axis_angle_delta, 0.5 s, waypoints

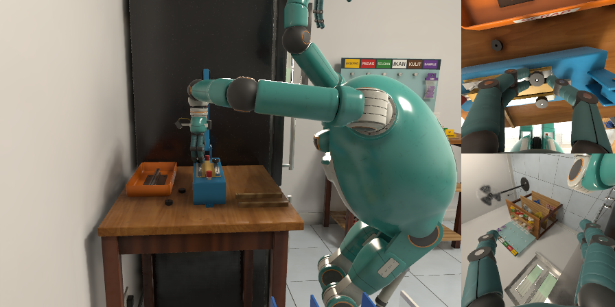R 119 -243 624, -49 -50 -71, 70 26 -66, 126, tips 0 -75 146, 12 74 147, -12 74 147. L 582 31 100, -1 1 -100, 1 -100 -1, 27, tips 0 23 145, 12 -22 146, -12 -22 146. Base. Camera 307 1211 381, 13 -97 -21, -99 -14 1

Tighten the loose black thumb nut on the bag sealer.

right position: 0.0 0.0 0.0; thumb: 0.0 0.0 0.0
left position: 0.1 0.2 0.0; rotation: 0.00 -0.01 1.00 68.3; gripper: 2.7; thumb: 0.0 0.0 -0.1; index: 0.0 0.0 0.0; middle: 0.0 0.0 0.0
base: 0.0 0.0 0.0
